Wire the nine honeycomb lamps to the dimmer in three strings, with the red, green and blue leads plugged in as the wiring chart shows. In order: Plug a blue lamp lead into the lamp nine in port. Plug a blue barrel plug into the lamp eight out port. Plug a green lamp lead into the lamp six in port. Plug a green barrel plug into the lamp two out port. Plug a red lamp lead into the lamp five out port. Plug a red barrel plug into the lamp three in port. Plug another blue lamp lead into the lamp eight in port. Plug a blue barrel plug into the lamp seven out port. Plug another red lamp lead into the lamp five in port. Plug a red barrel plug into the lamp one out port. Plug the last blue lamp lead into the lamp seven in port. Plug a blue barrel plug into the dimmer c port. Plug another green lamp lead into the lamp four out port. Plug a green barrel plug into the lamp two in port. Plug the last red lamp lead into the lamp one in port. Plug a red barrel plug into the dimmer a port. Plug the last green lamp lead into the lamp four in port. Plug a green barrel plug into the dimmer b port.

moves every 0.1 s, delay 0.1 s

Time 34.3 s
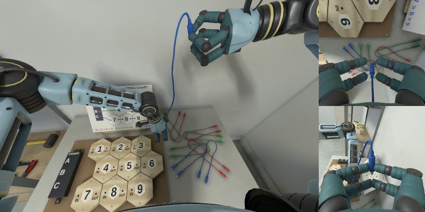C549 R514524321407530521512470595005t519490608i519511608m481505607r481495607e616548270 L502622313525597502491500600013t519515609i519485609m481485609r481515609e422537293 E495548

L500499499t500495500i500505500m500505500r500495500
Lt500495500i500505500m500505500r500495500
Lt500495500i500505500m500505500r500495500
Lt500495500i500505500m500500499r500501500
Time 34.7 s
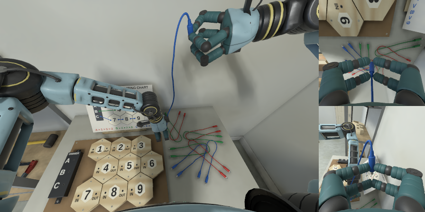C549 R514524321407530521512470595005t519490608i519511608m481505607r481495607e616548270 L503622313525597502491500600003t519509609i519490609m481490609r481510609e422537293 E495548

Lt500495500i500505500m500499499r500501499
Lt500495500i500505500
Lt500495499i500506499
Li500507498
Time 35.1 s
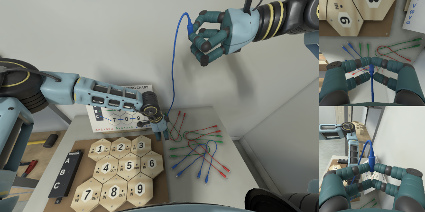C549 R514524321407530521512470595005t519490608i519511608m481505607r481495607e616548270 L503622313525597502491500600000t519505611i519493611m481490609r481510609e422537293 E495548

Lt500497497i500505496m500503499r500498499
Lt500498497r500497499
Li500504495
Lt500496496i500506495m500503498r500496498
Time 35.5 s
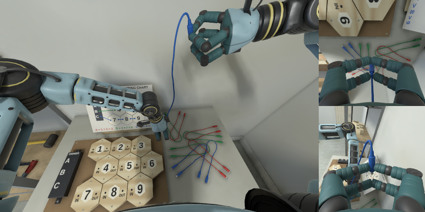C549 R514524321407530521512470595005t519490608i519511608m481505607r481495607e616548270 L503622313525597502491500600000t519505611i519493611m481491609r481510609e422537293 E495548

Lt500494495i500509493m500506496r500494496
Lt500493495m500507495r500493495
Li500509493 B496500500
Lr500494496 B485500500
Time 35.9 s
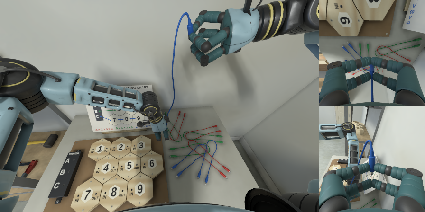C549 R514524321407530521512470595005t519490608i519511608m481505607r481495607e616548270 L503622313525597502491500600000t519504609i519494610m481491608r481509608e422537293 E495548

Lt500494496 B469500501
B456500501
B448499500
B446499500
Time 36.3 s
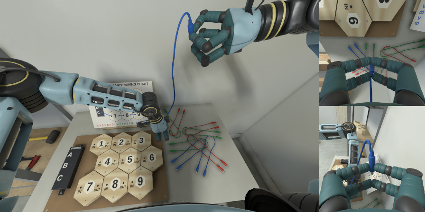C549 R514525320407530521512471595005t519490608i519511608m481505607r481495607e617547266 L503622311525597502491500600000t519504610i519494610m481491608r481509608e422536290 E495548

B450500501
B460500501
B475500500
hold
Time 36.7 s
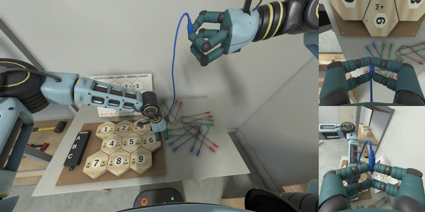C548 R514524322407530521512470595005t519490608i519511608m481505607r481495607e616548272 L503622314525597503491499600000t519504610i519494610m481491608r481509608e421537296 E495548

hold
hold
hold
hold
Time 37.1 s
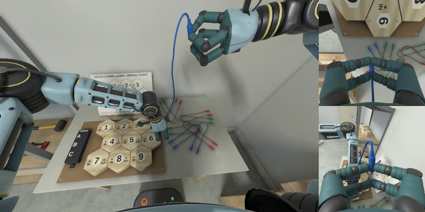C549 R514525322407530521512471595005t519490608i519511608m481505607r481495607e616548269 L503623313525597502491500600000t519504610i519494610m481491608r481509608e422537292 E495548

hold
R499499496
hold
hold
